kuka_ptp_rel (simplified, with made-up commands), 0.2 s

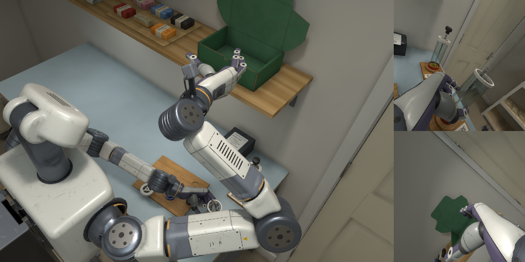R joints 100 45 -34 128 -126 93 -37, 453 -139 716, 63 78 0, 78 -63 -2, 96, tips 15 -12 123, 21 106 124, 4 106 125, -13 107 122, -28 104 102. L joints 40 15 -83 101 3 -26 116, 398 -226 106, -23 -88 -41, -97 26 0, 28, tips 15 -17 124, 15 -76 126, 7 -45 63, -10 -43 56, -22 -42 51. Torso joints 793. Camera -70 -534 1160, 52 43 -74, 67 -74 3

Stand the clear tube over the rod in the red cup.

R: PTP_REL {A1 0.05, A2 0.01, A3 0.03, A4 0.04, A5 0.05, A6 0.05, A7 0.02}
L: PTP_REL {A1 -0.38, A2 -0.52, A3 0.09, A4 -0.21, A5 -0.34, A6 -0.27, A7 -0.12}
L: GRIP(13.0)
L: SET_thumb({thumb_x 0.0, thumb_y 1.0, thumb_z 0.0})
L: SET_index({index_x 0.5, index_y -1.9, index_z 0.1})
